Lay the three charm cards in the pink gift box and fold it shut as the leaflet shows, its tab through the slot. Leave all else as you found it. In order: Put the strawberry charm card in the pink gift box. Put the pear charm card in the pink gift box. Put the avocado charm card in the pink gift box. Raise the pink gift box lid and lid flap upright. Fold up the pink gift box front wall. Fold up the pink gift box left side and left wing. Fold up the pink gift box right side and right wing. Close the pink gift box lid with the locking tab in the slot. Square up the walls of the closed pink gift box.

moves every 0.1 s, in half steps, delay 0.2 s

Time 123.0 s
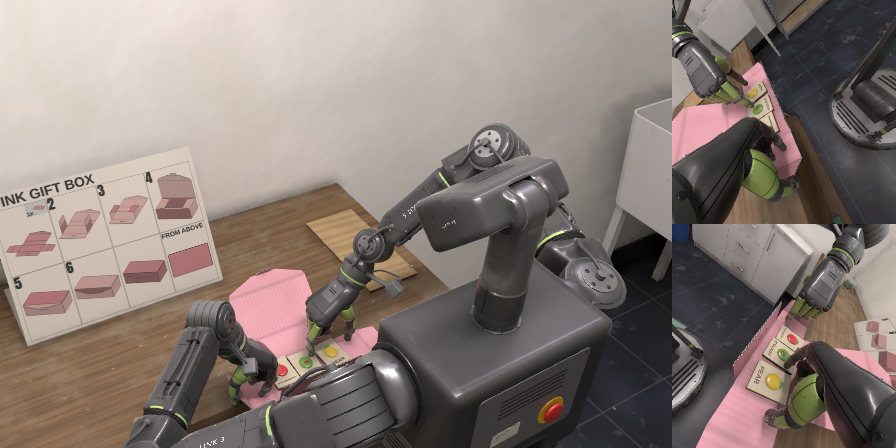C537 R510787533503600503415504448046t515505625i515588626m506544574r490540566l479539560e582687551 L473788494483598488422479441026t515482624i515426625m506456573r490460566l479460559e446745417

Lt500498500
Li500497501
hold
L504498501
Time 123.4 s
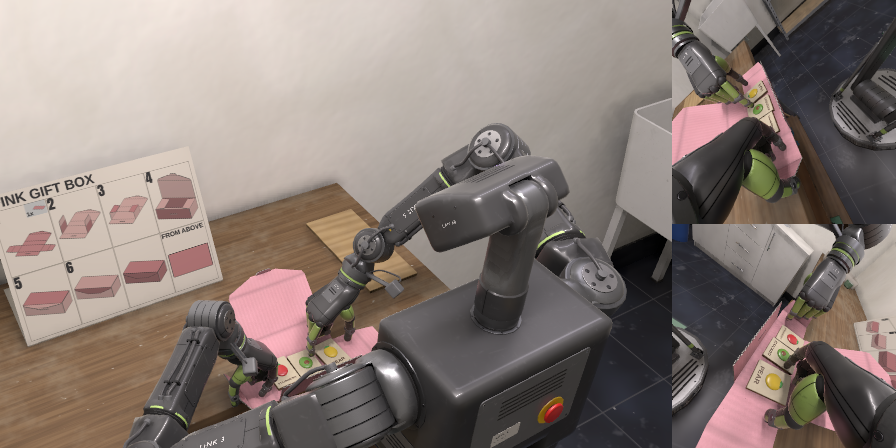C537 R510787533503600503415504448046t515505625i515588626m506544574r490540566l479539560e582687551 L473788494483598488422479441027t515483624i515425625m506456574r490460566l478461560e446745417

Lt500498501
Ri500499500 L503500500
hold
Lt501497499
